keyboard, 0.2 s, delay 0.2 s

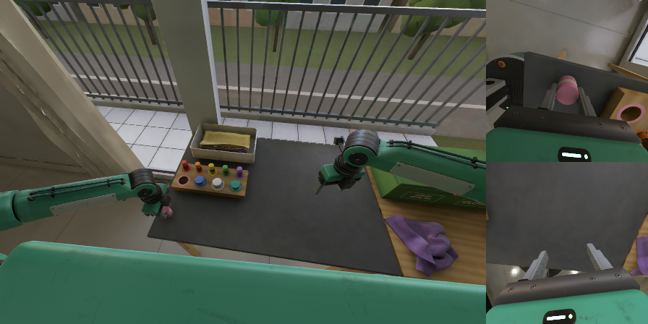R 295 541 302, 0 100 0, 99 0 15, 80. L -313 687 286, 0 100 -1, 8 1 100, 39. Base. Head 5 52. Camera 721, 0 79 61, 100 0 0

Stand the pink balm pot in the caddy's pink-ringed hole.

L> d1 r12 x8
